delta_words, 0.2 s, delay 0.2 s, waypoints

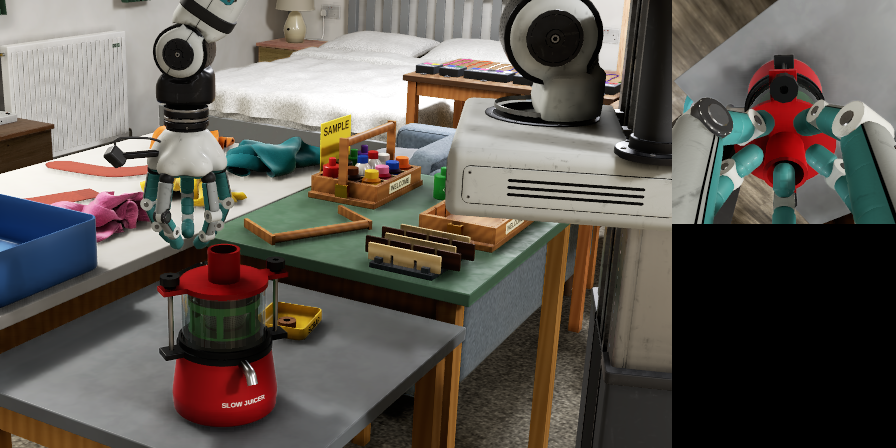R -192 437 1303, 0 100 0, 46 0 89, 35, tips 0 -26 146, 24 -8 146, 15 21 147, -15 20 146, -24 -8 147. Base. Camera 712, 1 31 95, 100 -3 0

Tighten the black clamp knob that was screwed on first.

R right 20 up 8 away 12 ccw 44 open 1t500499500i500500500m501499500r501501500l500500500 B500500500
